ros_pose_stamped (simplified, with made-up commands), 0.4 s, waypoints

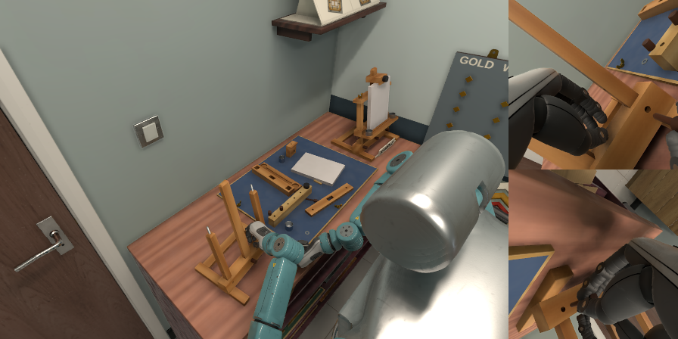R 449 -96 852, 98 12 -17, -19 85 -49, 1, tips 14 37 124, 22 46 123, 7 59 125. L 528 -36 869, 38 4 -92, -90 23 -36, 4, tips 15 -39 123, 23 -58 125, 6 -58 125. Base. Camera 67 376 1696, 56 -53 -64, -72 -69 -6
right_pose: {position: {x: 0.4489, y: -0.0965, z: 0.8523}, orientation: {x: -0.241, y: 0.727, z: -0.127, w: 0.630}}
right_gripper: {position: 0.0007}
right_thumb: {thumb_x: 0.0142, thumb_y: 0.0367, thumb_z: 0.1245}
right_index: {index_x: 0.0224, index_y: 0.0458, index_z: 0.1232}
right_middle: {middle_x: 0.0072, middle_y: 0.0589, middle_z: 0.1253}
left_pose: {position: {x: 0.5278, y: -0.0358, z: 0.8693}, orientation: {x: -0.612, y: 0.767, z: -0.104, w: 0.165}}
left_gripper: {position: 0.0039}
left_thumb: {thumb_x: 0.0148, thumb_y: -0.0393, thumb_z: 0.1230}
left_index: {index_x: 0.0234, index_y: -0.0582, index_z: 0.1252}
left_middle: {middle_x: 0.0064, middle_y: -0.0582, middle_z: 0.1249}
base: {forward: 0.0000, left: 0.0000, turn_left: 0.000}

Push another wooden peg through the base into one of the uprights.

right_pose: {position: {x: 0.4494, y: -0.0965, z: 0.8518}, orientation: {x: -0.241, y: 0.727, z: -0.127, w: 0.630}}
right_gripper: {position: 0.0000}
right_thumb: {thumb_x: 0.0151, thumb_y: 0.0476, thumb_z: 0.1209}
right_index: {index_x: 0.0220, index_y: 0.0444, index_z: 0.1227}
right_middle: {middle_x: 0.0062, middle_y: 0.0488, middle_z: 0.1203}
left_pose: {position: {x: 0.5279, y: -0.0348, z: 0.8536}, orientation: {x: -0.612, y: 0.768, z: -0.099, w: 0.160}}
left_gripper: {position: 0.0105}
left_thumb: {thumb_x: 0.0156, thumb_y: -0.0318, thumb_z: 0.1248}
left_index: {index_x: 0.0234, index_y: -0.0584, index_z: 0.1253}
left_middle: {middle_x: 0.0064, middle_y: -0.0583, middle_z: 0.1250}
base: {forward: -0.0001, left: 0.0000, turn_left: 0.000}
